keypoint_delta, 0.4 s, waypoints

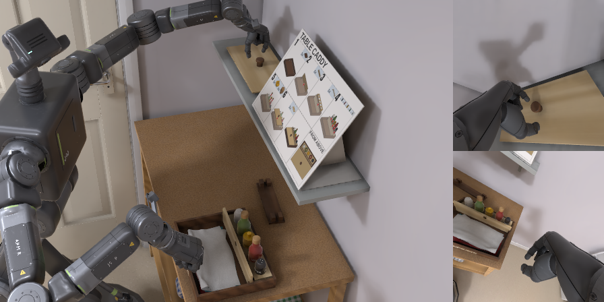R -79 1218 995, -6 100 8, 99 5 11, 3, tips 15 34 124, 16 60 125, 7 44 74, -10 40 66, -21 39 60. L 127 1064 1812, -1 100 -1, -80 -1 -60, 32, tips 15 -14 125, 15 -79 126, 6 -44 74, -10 -40 66, -22 -39 60. Base. Camera 1468, 1 64 77, 100 -2 0

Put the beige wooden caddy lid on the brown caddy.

R500500500495499500504500501t500500500i500501501m500500500r500500500l500500499 L509508508498499499505499504t500499500i500500500m500500500r500500500l500500500 B500500500
